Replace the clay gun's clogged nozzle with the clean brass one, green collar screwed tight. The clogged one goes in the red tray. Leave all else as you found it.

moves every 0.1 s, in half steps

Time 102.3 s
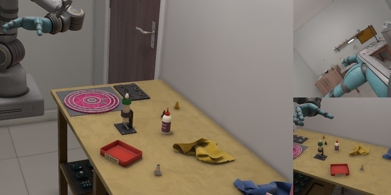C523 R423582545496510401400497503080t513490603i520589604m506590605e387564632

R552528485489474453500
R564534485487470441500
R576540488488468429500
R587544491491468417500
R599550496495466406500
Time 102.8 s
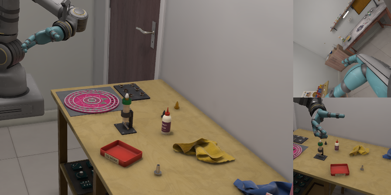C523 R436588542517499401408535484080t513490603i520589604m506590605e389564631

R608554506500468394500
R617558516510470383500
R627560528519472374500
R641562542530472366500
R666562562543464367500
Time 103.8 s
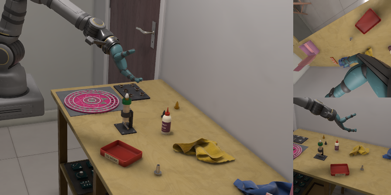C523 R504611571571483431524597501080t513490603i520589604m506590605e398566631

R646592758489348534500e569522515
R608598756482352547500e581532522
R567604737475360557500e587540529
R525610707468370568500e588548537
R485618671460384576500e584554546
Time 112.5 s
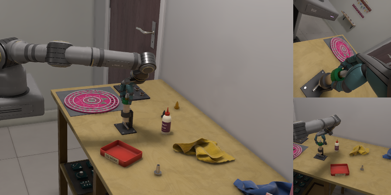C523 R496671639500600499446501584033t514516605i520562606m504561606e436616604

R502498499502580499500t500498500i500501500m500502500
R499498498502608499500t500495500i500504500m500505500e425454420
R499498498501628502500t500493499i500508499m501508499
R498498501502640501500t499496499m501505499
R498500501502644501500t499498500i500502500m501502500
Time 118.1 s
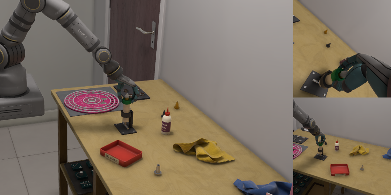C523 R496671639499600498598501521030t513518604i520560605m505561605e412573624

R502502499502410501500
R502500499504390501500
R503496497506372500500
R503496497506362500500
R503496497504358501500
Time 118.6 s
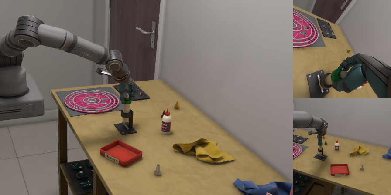C523 R496671639500600498560502580030t512517604i520560605m505560605e415594592

R503498497504356501500
R501500498502354501500
R502500499503360503500
R500500500503374503500
R500500500501400504500
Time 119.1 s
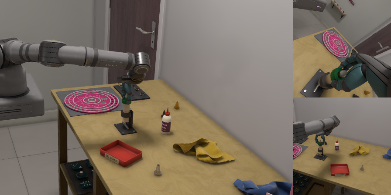C523 R496670639501600500458501591030t515518605i520561605m505560605e432614598

R500500500501436504500t498518495i499490498
hold
hold
hold
hold
R500498500501504502500t498516496m500491498
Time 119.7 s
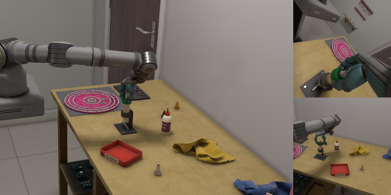C523 R496670639501600500440500580030t514518604i521561605m505561605e438617606

R500496500501506502500t499507498i499496499m500496499
R500496500501516502500t500499500i500501500m500500499
R500496500501530502500i500501500m500501500
R500498500501556502500t500499500i500501500m500501500
R500500500501580502500t500498500i500502500m500502500
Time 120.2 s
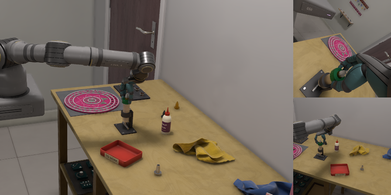C523 R496670639501600500453500588034t514516605i521563606m505562606e435616602

R499500498500608500500t500496500i500504500m500504500e427458419
R498498499500626500500t500493500i500506500m500506500
R498498501502638499500t499495500i499504500
R498498501502644499500t499498500
R498502501502646501500
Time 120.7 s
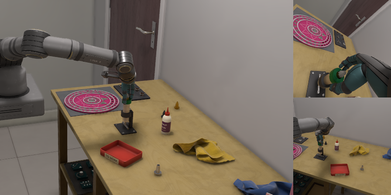C523 R496670639500600499536501593046t514510605i520569606m505568606e419602590

R496502501502642501500
R498502501502626499500
R500500500501606498500
R503498497501592496500
R503494497501582496500e494440652
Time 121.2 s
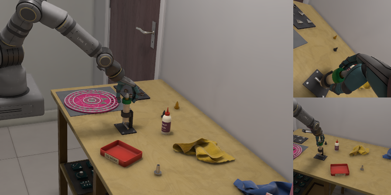C523 R495671639498600499594502534046t513510605i520569606m505569606e412576613

R504492499501574496500
R504490501499568498500
R504490501499566498500e493490621
R504492501500568500500e495500606
R504494499498586499500e498510601
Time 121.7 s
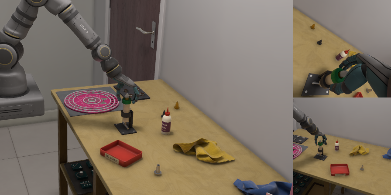C523 R496671639499600501599501489046t513510605i520569606m505569606e411571639

R504498499498606499500
R504496499496626499500
R504498499496638499500
R502500499496644501500
R501502502498644501500
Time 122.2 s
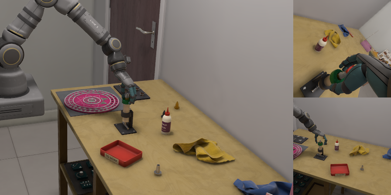C523 R496670639500600501562501421046t513510605i520569606m505569606e416577656

R499502502498644501500
R497502503501642502500
R497502503501630502500
R498502501501612502500
R498502501499576502500
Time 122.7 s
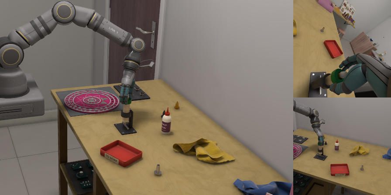C523 R496670639501600500468501405046t513510605i520569606m505569606e431594660

R498500501501542502500
hold
hold
R499500498500500500500
hold
Rt499505500i500496500m500495500
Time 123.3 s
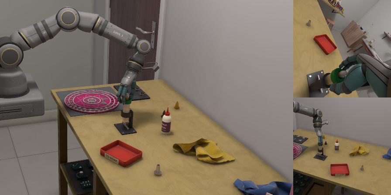C523 R496670639500600500445500417045t513510605i520569606m505569606e434599659

Rt499506500i500495500
Ri500495500m500495500
R502498499500498500500t500504500i500495500m500495500
Rt500504500i500495500m500495500
R502498499500496500500t500504500i500494500m500499500
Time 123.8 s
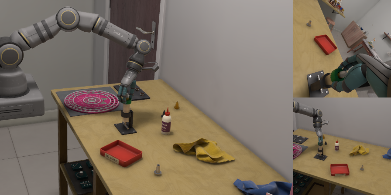C523 R496670639500600500445500416033t512516605i520562606m505562606e434599659

R500500500500492500500t501504499i500498499m500497499
R500500500500484500500t501510498i500495499m500494498
R500500500500468500500t501512497i499494498m500493497
R502498499500444500500t501510498m500494498
R502498499500418500500t501511498i499493499m500493498
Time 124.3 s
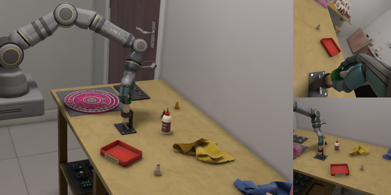C523 R496670639500600500464500407031t513517604i520561605m505561605e431595660

R502498499500390500500e437420498
R501498498500370500500t501512497
R500498500500360500500t502515497m500492498
R500498500500356500500t502517496i500494498
R500498500500354500500t502519496i500493498
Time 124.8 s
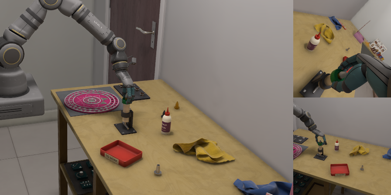C523 R496670639500600500544500410030t512516604i520559605m505560605e418579657

R500498500500362500500
R500498500500380500500i499494499
R500500500502398499500
R500500500502412499500
R502500499502422499500t501512497i499494499m500494498
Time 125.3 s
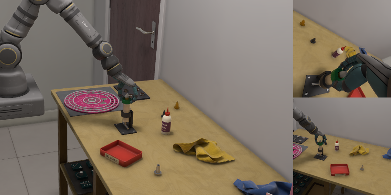C523 R496670639499600500598501479030t513518604i520561605m505561605e411571644

R502500499500428500500t501513497i499493499m500493498
R501500498500434500500t501515497i499492499m500492498
R501500498502436499500t501516496i499491498e501522375
R502502499502432499500
R502502499502412501500
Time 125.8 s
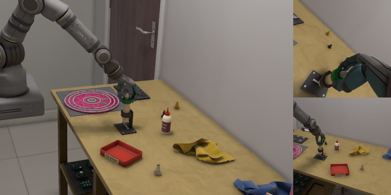C523 R496670639500600498596501527030t513518604i520560605m505561605e412573620

R502500501502390501500e509608316
R504496499504372501500
R503494497506362498500
R503496497506356500500
R503498497504354501500
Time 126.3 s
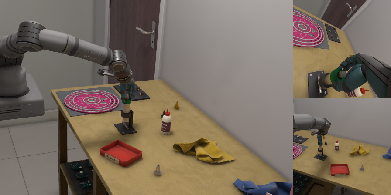C523 R496670639501600499537501593030t514517604i520560605m505560605e416598590

R501498498502354501500
R502500499502358501500
R500500500501372504500t498517496
R500498500501392504500
R500494500499428504500
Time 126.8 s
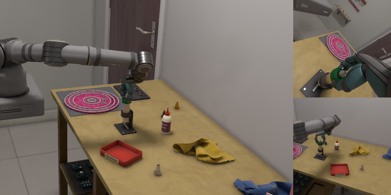C523 R496670639501600500449501586030t515518604i521562605m505561606e434615601

R500492500
Rt497515496m501491497
hold
R498494501501500502500
hold
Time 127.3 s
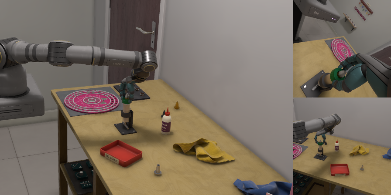C523 R496669639501600500441501580030t513519604i521562606m506562606e437616606

hold
hold
R500498500501502502500t499507499i499495499m500495499
R500500500501506502500t501500500i500500501m500499500
R500502500501516502500t500499500i500501500m500501500
R500502500499530502500t500499500i500501500m500501500
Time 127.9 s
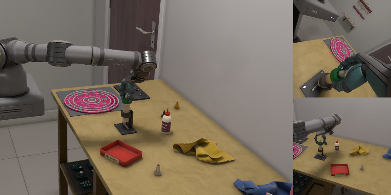C523 R496669639501600500443500582033t513517604i521563606m506563606e437616605

R498502501499554502500t500498500i500502500m500502500
R498502501501580502500t500497500i500503500m500503500e447474432
R498500501500608500500t500494500i499506499m500506499
R498498501502626499500i499504499m500504499
R498498501502638499500
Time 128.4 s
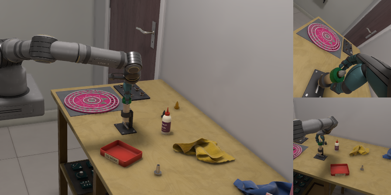C523 R496670639501600499506501600044t513511604i520569605m506569605e426609593

R498500501502644499500
R498502501502646501500i500499500
R498502501502642499500m499500500
R498502501502624499500
R499500498501606498500
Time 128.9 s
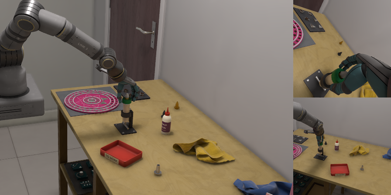C523 R496671639498600499582502558045t513510604i520568605m505569605e413584601

R501498498501592498500e491418648
R503494497499582498500
R504492501499574498500
R504490501499570498500e493476633
R504490501499566496500e492490617
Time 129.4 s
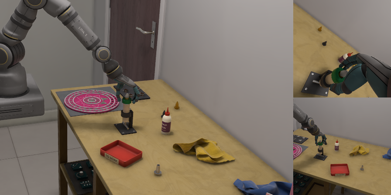C523 R496671639499600500600501498045t513510604i520568605m505569605e412571631

R504494499499568498500
R504496499499586498500
R504496499498606499500
R504496499496626499500e520532590
R504496499496636499500
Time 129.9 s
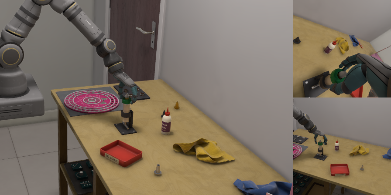C523 R496670639500600501582501443045t513510604i520568605m505569605e412573651

R501500498496644501500
R500502500498646501500
R499502502498646501500
R497502503500642500500
R497502503501630502500
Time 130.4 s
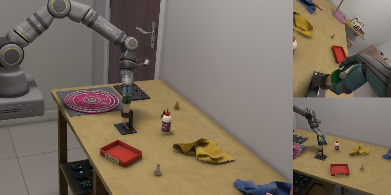C523 R496669639501600500484500401045t513510604i520568605m505569605e425587661

R498502501501610502500
R498502501501576502500
R498500501501542502500
hold
hold
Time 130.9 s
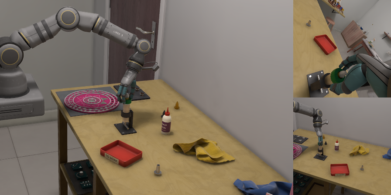C523 R496670639500600500444500417045t513510604i520568605m505569605e434598659

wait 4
R501498498
hold
hold
hold
Rt500502500i500498500m500498500
R499500498500498500500t500505500i500495500m500495500
Ri500495500
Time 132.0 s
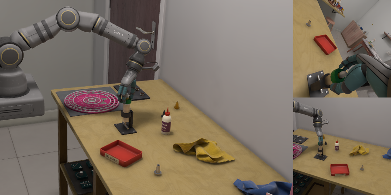C523 R496670639500600500444500417043t513511604i520567605m505568605e434598659

Rt500505500i500495500m500495500
R500500500500496500500t500504500i500495500m500495500
R500498500500494500500t499504500i500495500m500495500
R500498500500486500500t499499500i500498500m501500500
R500498500500476500500t500505499i499498500m500498499
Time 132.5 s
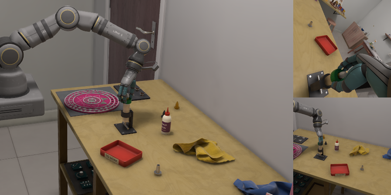C523 R496670639500600500448500415033t513515605i521561605m505562606e433598659

R500500500500452500500t501512498i499495499m500494498
R500500500500426500500t501517496i499493498m500492497
R502498499500398500500e440426501
R502498499500376500500t501517496i499492498m500491498
R499498498500362500500m500492498
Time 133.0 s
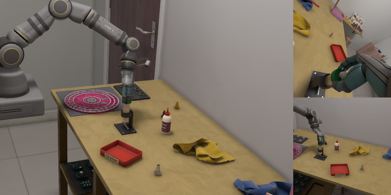C523 R496670639500600500499500400030t513517604i520560605m505561605e424587660

R500498500500356500500
R500498500500354500500i499493499
R500498500500358500500
R499498498500374500500
R499500498500394500500
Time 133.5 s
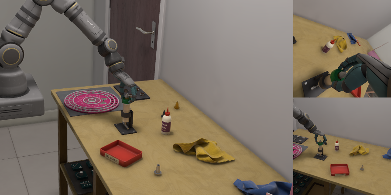C523 R496670639499600500578501438030t513517604i520560605m505560605e412573651

R499500498502408499500
R499500498502418499500
R501500496501426498500
R501500498499434498500
R501500498500436500500e503516380
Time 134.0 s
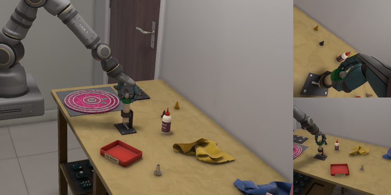C523 R496670639500600500600500496030t514518604i520560605m505561605e411571632

R501500498501436502500
R501502498502418501500e504556343
R501500498504398501500
R503496497504376501500
R505494494506364500500
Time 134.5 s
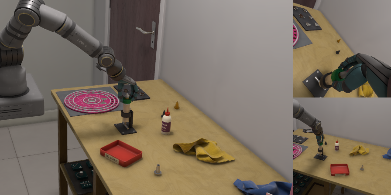C523 R496670639499600498581502559030t513518604i520560605m505561605e413583601

R505496494504358501500
R505498494504356501500
R503498497504356501500
R501498498504356501500
R501498498503368503500t498516496i499491498
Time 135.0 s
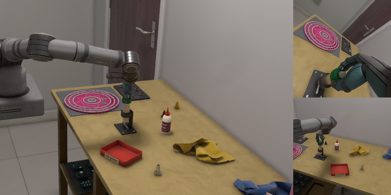C523 R496669639501600499492501600030t516517604i520560606m505560605e426609593

R501498498501384504500
R501496498501418504500
R501492498
R501490498501482502500t497515497
hold
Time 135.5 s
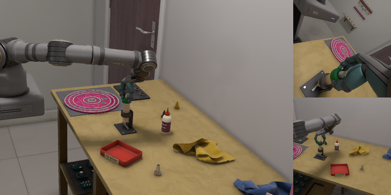C523 R496669639501600500441500581030t515518604i521561606m505561605e437616606

hold
hold
R499498498501504502500t498510498i499494499m500494499
R499500498501508502500t499502500i500498500m500499500
R501502498501516502500t500499500i500501500m500501500
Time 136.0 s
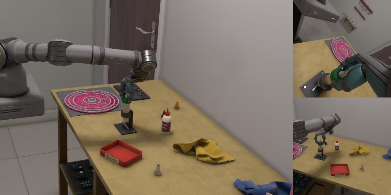C523 R496669639501600499442501581032t515517605i521562606m505562606e437616606

R501500498501530502500t500499500i500501500m500501500
R501500498502554501500t500498500i500502500m500502500
R499500498502580499500t500497500i500502500m500502500e444472429
R499500498500608500500t500494499i499507499m500506499
R498498501500628500500t499495499
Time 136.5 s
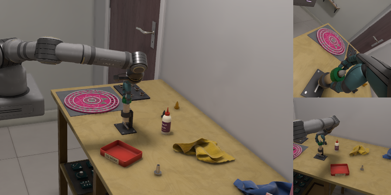C523 R496669639500600499487501599042t515512604i521568605m505567605e430611596

R498498501502640499500t499497500i499503500m500503500
R498498501502644499500t499499500
R498500501502644499500i500499500
R498504501502642499500t499500500
R498502501504624499500
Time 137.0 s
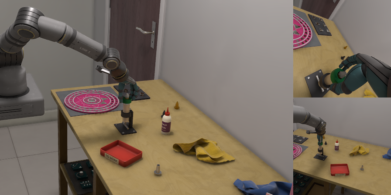C523 R496670639499600498576502565045t513510604i520569605m505569606e414588596

R499500498503606497500
R501496498501592498500e491422646
R503496497499582498500
R504492499499574498500
R504492501499570498500e493476633
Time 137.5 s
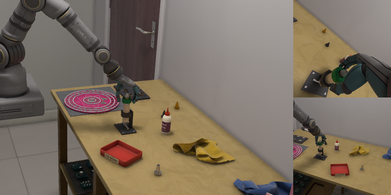C523 R496671639499600500600501508045t513510604i520569605m505569606e412572625

R504490501499566498500e492490617
R504494501499568498500e495500604
R504496499498584499500
R504496499498604499500
R504496499498622499500e519530588
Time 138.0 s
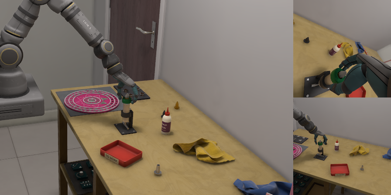C523 R496670639499600501588501452045t513510604i520569605m505569606e411572647

R504496499496634499500
R501500498496642499500
R500502500496644501500
R499502502498644501500
R499502502501644502500
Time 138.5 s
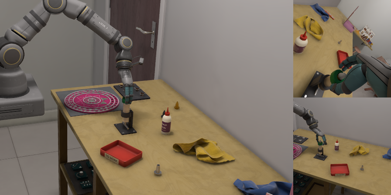C523 R497669638501600500507500400045t513510604i520569605m505569606e421583660

R499502502501632502500
R496502501501614502500
R496502501501580502500
hold
hold
